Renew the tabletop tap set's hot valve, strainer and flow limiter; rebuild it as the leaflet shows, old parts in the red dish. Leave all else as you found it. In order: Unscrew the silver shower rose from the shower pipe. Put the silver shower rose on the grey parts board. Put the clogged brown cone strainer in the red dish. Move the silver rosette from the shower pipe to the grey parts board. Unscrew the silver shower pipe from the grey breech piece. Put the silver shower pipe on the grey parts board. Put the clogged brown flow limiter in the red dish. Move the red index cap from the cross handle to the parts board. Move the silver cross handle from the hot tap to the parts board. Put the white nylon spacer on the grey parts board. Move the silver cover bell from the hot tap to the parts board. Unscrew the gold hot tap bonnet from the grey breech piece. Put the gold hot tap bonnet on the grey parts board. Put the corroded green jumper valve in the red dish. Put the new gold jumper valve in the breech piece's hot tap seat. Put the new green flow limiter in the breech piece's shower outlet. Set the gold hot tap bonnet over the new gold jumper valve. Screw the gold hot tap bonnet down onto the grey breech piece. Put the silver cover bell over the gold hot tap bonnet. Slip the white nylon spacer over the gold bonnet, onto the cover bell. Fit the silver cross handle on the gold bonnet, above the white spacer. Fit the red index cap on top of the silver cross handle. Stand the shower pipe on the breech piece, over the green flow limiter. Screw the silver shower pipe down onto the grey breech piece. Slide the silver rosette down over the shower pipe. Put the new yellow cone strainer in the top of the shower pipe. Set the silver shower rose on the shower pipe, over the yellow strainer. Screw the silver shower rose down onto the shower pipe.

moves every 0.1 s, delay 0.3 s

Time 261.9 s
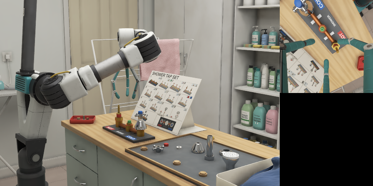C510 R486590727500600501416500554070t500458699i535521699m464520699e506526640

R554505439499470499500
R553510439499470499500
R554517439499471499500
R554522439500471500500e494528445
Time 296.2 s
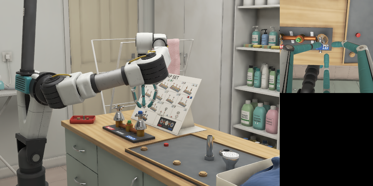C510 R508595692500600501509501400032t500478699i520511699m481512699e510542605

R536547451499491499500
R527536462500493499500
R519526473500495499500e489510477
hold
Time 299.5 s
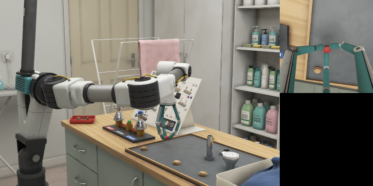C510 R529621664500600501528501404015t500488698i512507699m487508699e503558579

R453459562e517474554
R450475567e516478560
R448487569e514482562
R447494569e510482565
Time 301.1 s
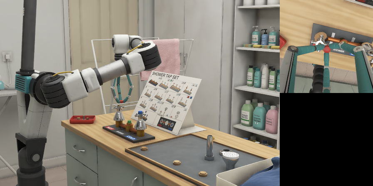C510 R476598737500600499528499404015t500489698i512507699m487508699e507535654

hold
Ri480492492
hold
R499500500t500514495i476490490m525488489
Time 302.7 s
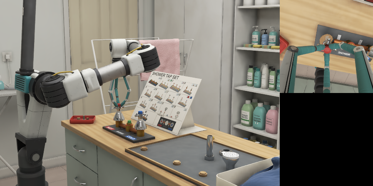C510 R474603741500600500528500404013t500490698i511507698m487509699e506537658

R499504500t500520492i468487486m534481483
R499502500t500517494i471489488m531483485
R499500500t500516494i473490489m529484486
R499498500t499515495i474491490m528485487
R498496500t499514495i475492491m527486488
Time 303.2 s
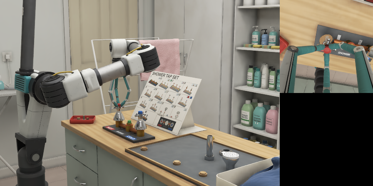C510 R474604741500600500528500404013t500490698i511507697m487509699e506537659

Ri476492491m526486488
R498496500t499513495i476492491
R499496500m525487489
Rt499513496i476492491
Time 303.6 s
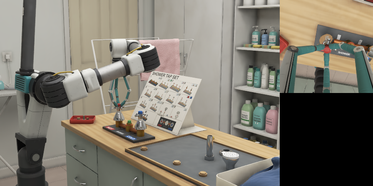C510 R474603741500600500528500404014t500489698i512508698m487508699e506537659

hold
hold
Rt500506498i488496496m513494495
Rt500500499i501500500m501500500
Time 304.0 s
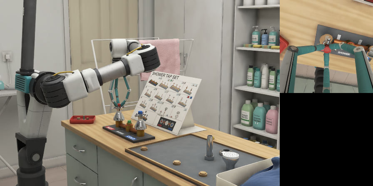C510 R474603741500600500528500404014t500489698i511508699m487508699e506537659

Rt500499500m500501500
Rt500499500i501501500m499501500
Rt500499500i501501500
Rt500498499i502501499m499501499
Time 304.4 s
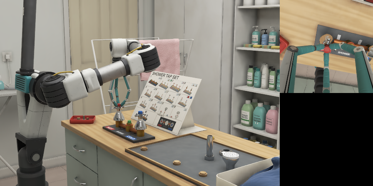C510 R474603741500600500528500404016t500488699i512509699m485508699e506537658

Rt500492500i505502500m495503500
hold
Rt500494501i504501501m497501500
R498497500m500499500
R498492500m501499500
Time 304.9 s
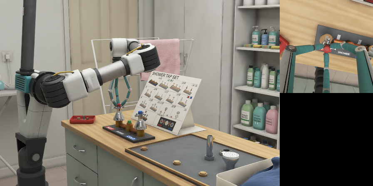C510 R474602741500600500528500404024t500483698i515510698m482510699e506537658

R498486500m501500500
R498482500
R500482499t500495500i505503500m496503500
R504487494500499500500t500493500i507504500m494504500
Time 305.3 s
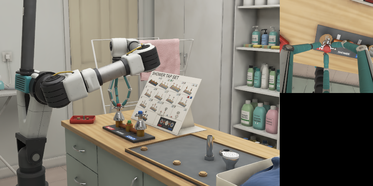C510 R474602741500600500528500404032t500478699i519511699m480511699e506537658

R511492484500496500500t500494500
R522496471500493500500m497501500
R532498457500490500500
R542499445500488500500
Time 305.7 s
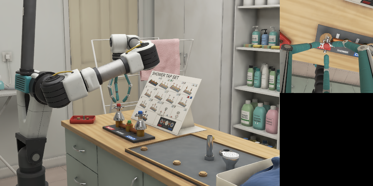C510 R474597741500600500528500404038t500474699i522513699m478513699e506535658

R549499436500485500500e515513427
R552499432500484500500e511513422
R553499431500484500500
R553499431499484500500
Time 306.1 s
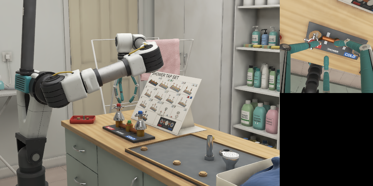C510 R483596729500600500536500407047t500470699i526515699m474515699e510537645

R553499431499484499500
R554500431499484499500
R554499430499484499500
R553499430499484500500e486515438
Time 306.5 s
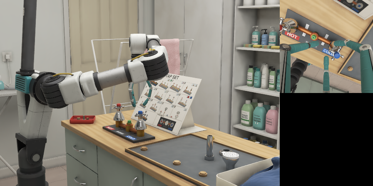C510 R500596708500600501552501414047t500470699i526515699m474515699e513541621

R553499430499484500500
R553499430499483500500
R554498431499483499500
R554498431499483499500
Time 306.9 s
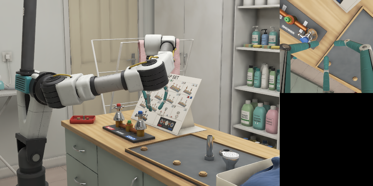C510 R518596686500600501566501425047t500470699i526515699m474515699e510547600

R554498431500484499500
R553499430500484499500
R554501430500484499500
R553505430499484499500
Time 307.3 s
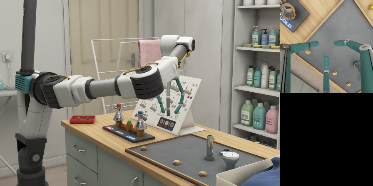C510 R535596664500600500578501438047t500470699i526515699m474515699e505551585

R552509432499484499500
R548513437499485499500
R541515445499487499500
R530514459499490499500
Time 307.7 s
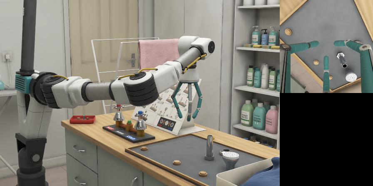C510 R552597642499600501588501452047t500470699i526515699m474515699e500554576

R519512473
R509507486
hold
R500500498500499499500
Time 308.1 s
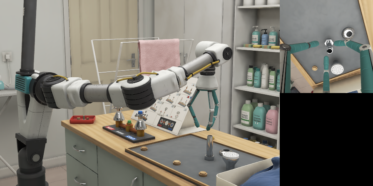C510 R566602624499600501594501465047t500470699i526515699m474515699e498557572

Re500495500
hold
hold
hold
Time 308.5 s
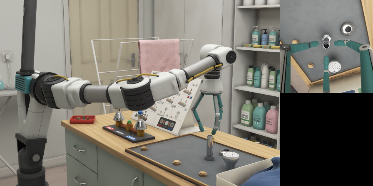C510 R569604620500600500595500468047t500470699i526515699m474515699e498557572

hold
R498505501500499500500
R498513502500498500500
R498528502
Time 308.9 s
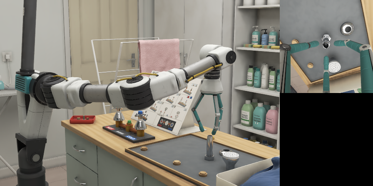C510 R569604620500600500595500468047t500470699i526515699m474515699e497557572

R498540501
R497550500
R498553500
R498548500
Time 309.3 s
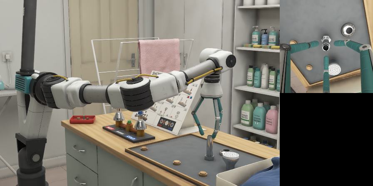C510 R569609620500600500595500470047t500470699i526515699m474515699e497558571

R498539500t500502500i498499500m502499500
R498527500t500505500i496497500m504498500
R498516500m504498500
Rt500504500i496498500m504498500
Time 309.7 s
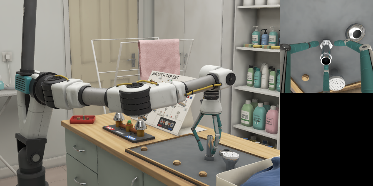C510 R569625620500600500595500470047t500470699i526515699m474515699e496562569

Rt500504500i496498500m504498500
Rt500504500i496498500m504498500
Rt500499500i496498500m504498500
Rt500504499i495497499m505497499
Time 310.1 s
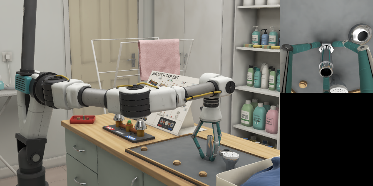C510 R569631620500600500595500470036t500476699i521512699m479512699e495563568

Rt500513496i484491494m516491494
Rt500522493i474485489m526485489
Rt500523492i471483487m529483487
hold
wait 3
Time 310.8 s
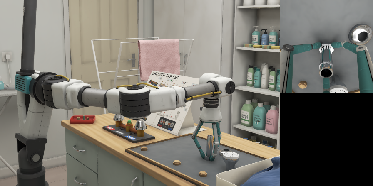C510 R568631620500600500595500470029t500479699i518511699m482511699e495564568

hold
R498494501
R498490501
R498482501e502494502
R498474501
R494468505500498500500
R489465511500496500500
